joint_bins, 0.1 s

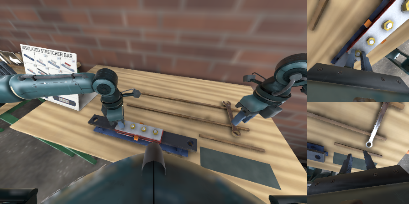R joints 81 82 -73 129 -86 97 -148, 330 -329 127, 0 0 -100, 26 -97 0, 34. L joints 89 44 -92 125 88 -88 6, 352 137 76, -1 0 -100, -97 -25 1, 18. Torso joints 375. Base. Head 0 46. Camera 110 0 455, 70 0 -72, 0 -100 0

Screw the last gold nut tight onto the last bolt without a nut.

128 128 128 128 128 128 128 79 131 128 126 128 129 130 88 0 127 128 128 128 128 128
